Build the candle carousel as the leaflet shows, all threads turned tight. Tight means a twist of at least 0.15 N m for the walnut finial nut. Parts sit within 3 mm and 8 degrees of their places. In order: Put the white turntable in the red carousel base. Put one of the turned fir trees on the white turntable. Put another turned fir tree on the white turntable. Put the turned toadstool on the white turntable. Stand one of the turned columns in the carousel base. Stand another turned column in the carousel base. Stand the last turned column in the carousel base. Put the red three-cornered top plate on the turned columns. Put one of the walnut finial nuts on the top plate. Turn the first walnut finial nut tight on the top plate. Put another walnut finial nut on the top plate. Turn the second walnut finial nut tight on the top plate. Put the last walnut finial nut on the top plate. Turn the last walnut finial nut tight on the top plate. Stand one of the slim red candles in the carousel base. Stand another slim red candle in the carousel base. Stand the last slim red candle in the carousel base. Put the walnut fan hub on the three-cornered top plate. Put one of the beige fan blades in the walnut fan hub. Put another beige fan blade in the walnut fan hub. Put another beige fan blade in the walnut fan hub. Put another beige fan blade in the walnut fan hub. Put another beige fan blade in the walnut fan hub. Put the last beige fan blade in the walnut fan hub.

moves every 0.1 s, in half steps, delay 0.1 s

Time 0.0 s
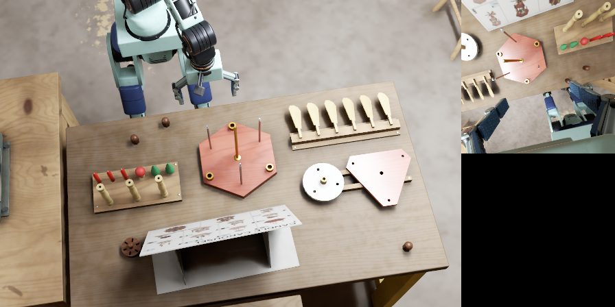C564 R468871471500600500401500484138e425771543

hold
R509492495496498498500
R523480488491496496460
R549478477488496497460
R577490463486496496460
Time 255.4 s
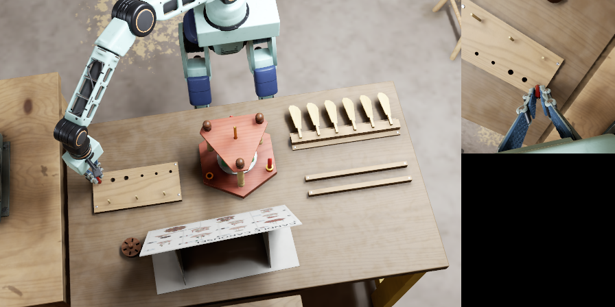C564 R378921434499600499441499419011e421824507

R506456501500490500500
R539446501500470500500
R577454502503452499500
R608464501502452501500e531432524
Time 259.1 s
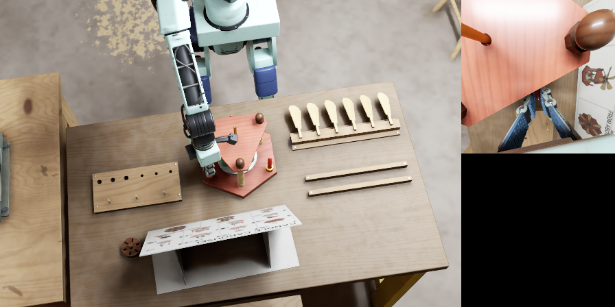C564 R465915435500600498540498408011e449797509

R501506498
R500504500
hold
hold
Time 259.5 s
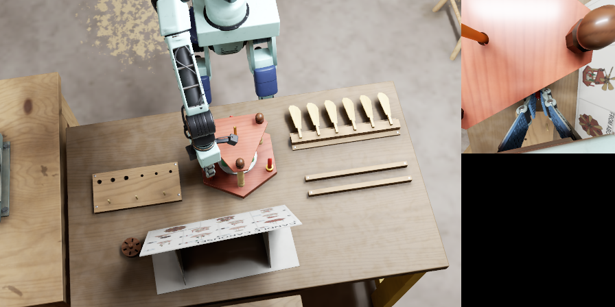C564 R465916435500600498540498408011e449797508

R500500500
hold
hold
hold
R500500500500500500512
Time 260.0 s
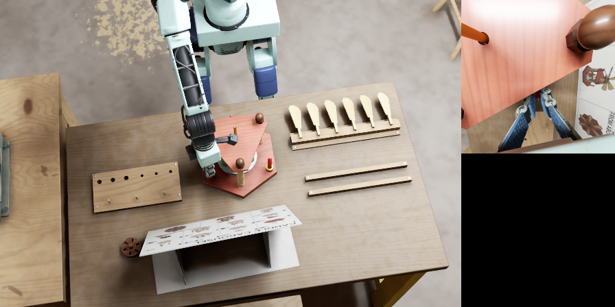C564 R465916435500600498540498408011e449797509

hold
hold
hold
R500494500500502500500
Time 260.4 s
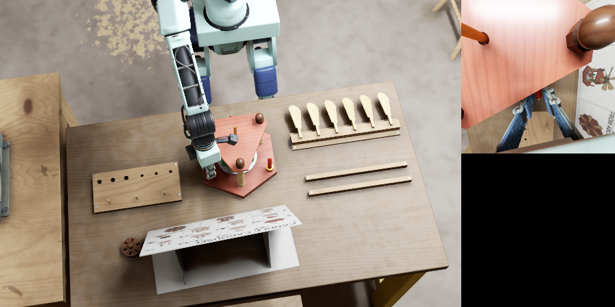C564 R465916435500600498540498408023e449797509

R500474500498506499500
R499450497496518498500
R492426492493538497500
R477422482489552495500
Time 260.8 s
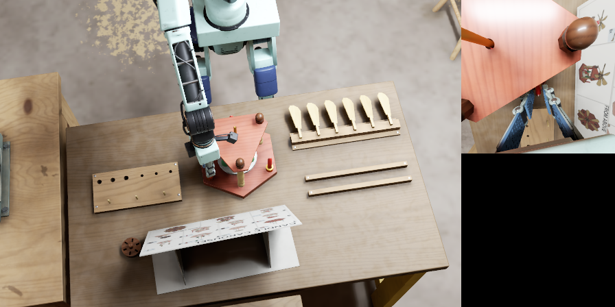C564 R464908435501600496531496405023e451792514

R455438463486562492500
R435466444487564490509
R418494428488562488500
R414512422488558488500
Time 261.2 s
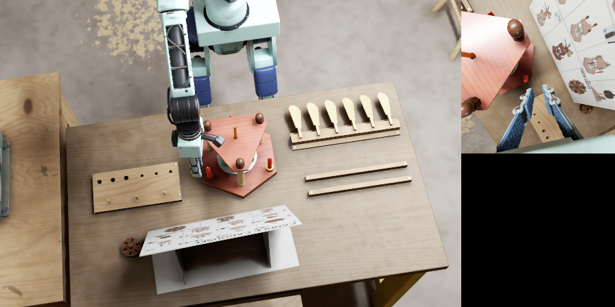C564 R453897425502599485485486402026e449791515

R410516420488556488500
R408516420488556488500
R410518420488556486500
R413518419487554484500
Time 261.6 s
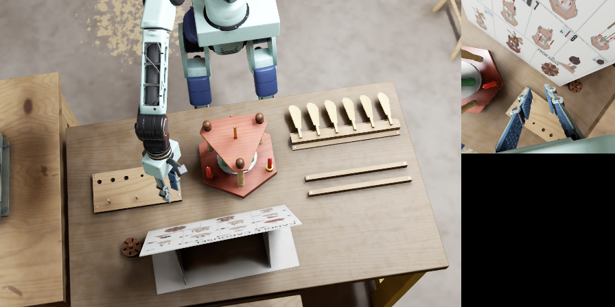C564 R434900408504597476444482419032e443803505

R411518419487554484500
R410522420486554481500
R420534427487554479500
R432546441487554479500
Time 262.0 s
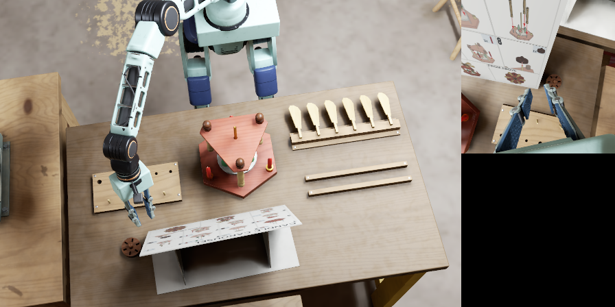C564 R415904391506594467415488449032e437823495

R455558457488548482500
R475558476491538485500
R489550489493526491500
R497532497495514496500
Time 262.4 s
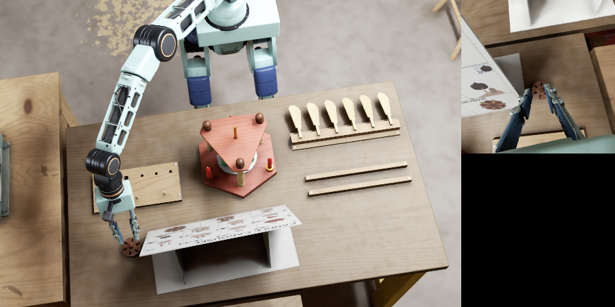C564 R407916383506591459402498480032e434834492

hold
hold
R500500500
hold
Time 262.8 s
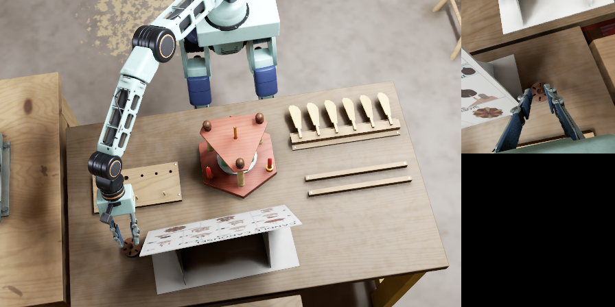C564 R407919383506590458401499484032e434834492

hold
R500518500
R498534499
R498538499
R498528499
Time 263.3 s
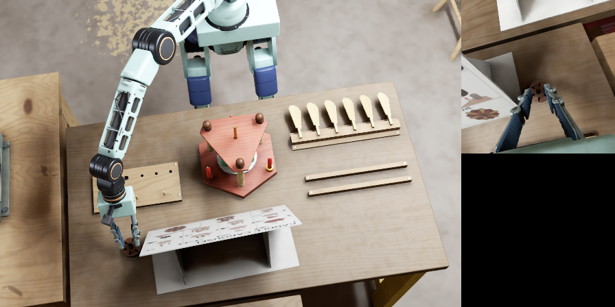C564 R406925383506591458401499484032e434837492

R499514502
hold
R500500500
hold
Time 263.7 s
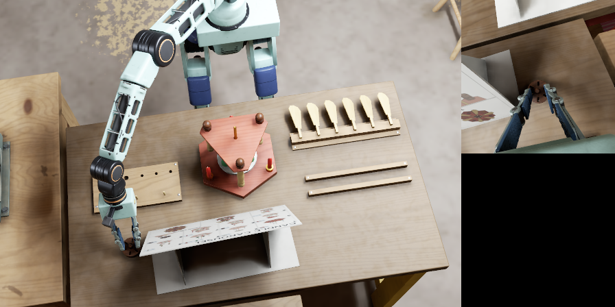C564 R406926383506590458401499484032e433838492

R500500500501500498468
hold
R500500500
hold
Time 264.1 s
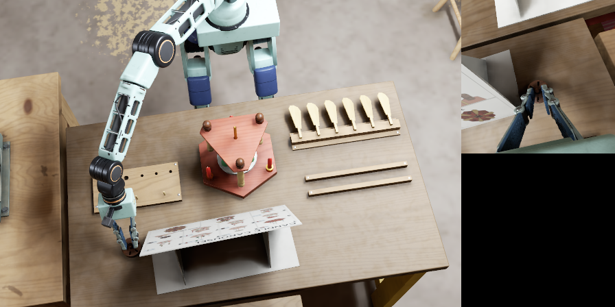C564 R406926383506591458401499484013e433839492

hold
hold
hold
hold
R500478500
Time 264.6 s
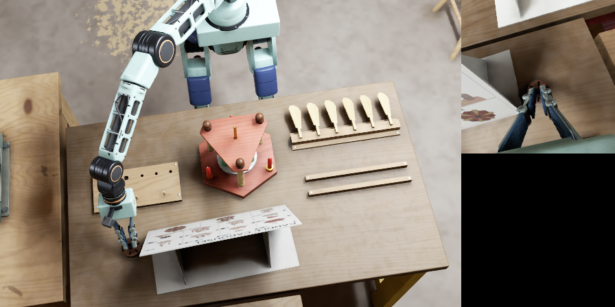C564 R406926383506591458401499484012e433839492

R500452500
R500422500
R504406502
R513394510
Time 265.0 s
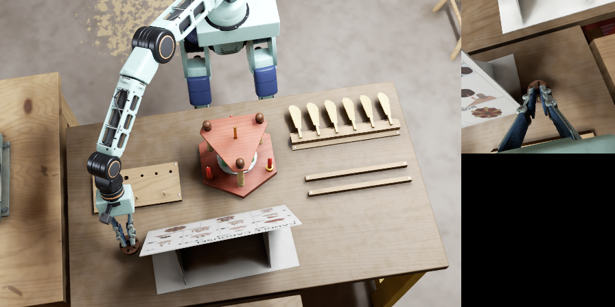C564 R406914383506590458401499484012e435831493

R527394523502504501500
R548410540505520498500
R567430557510534498500e550384545
R580450567510540498500e567390548
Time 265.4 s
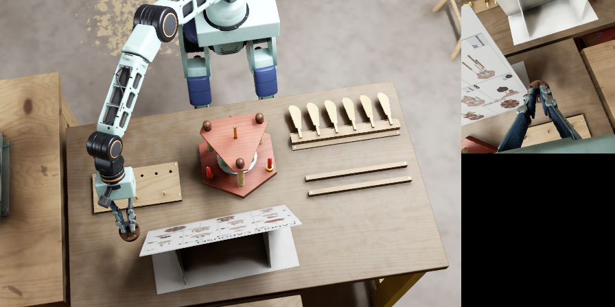C564 R412895388504591458400500491012e439815499

R585462571510540498500e578404546
R586468574510540498500e583418546
R586466574509542499500e584428547
R586466574506542501500
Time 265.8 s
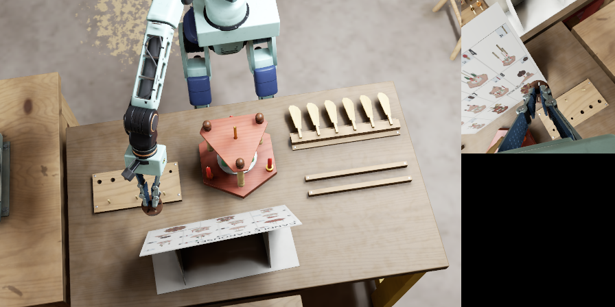C564 R430885403493593464402501521012e455793510

R585466571504540500500
R585466571504540500500
R587466572504540502500
R586466569503540503500
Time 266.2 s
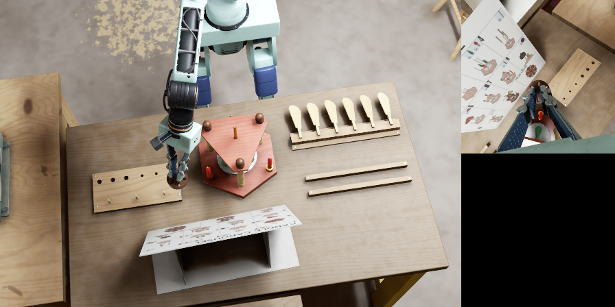C564 R450877421482594470415500553012e475778526

R586464569501540503500
R587464572500540504500
R585464571500540504500
R585466567498538504500
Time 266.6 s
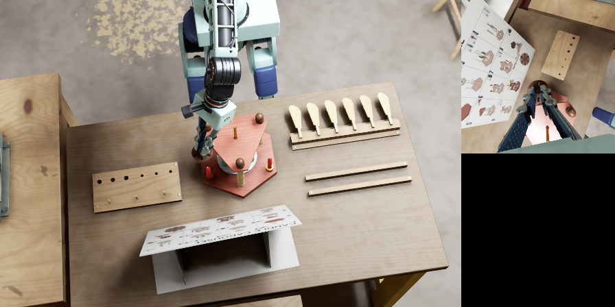C564 R469869437471593476435499576012e484773538

R578470562498534506500
R568484555498532506500
R556498543498528506500
R534512523498518504500
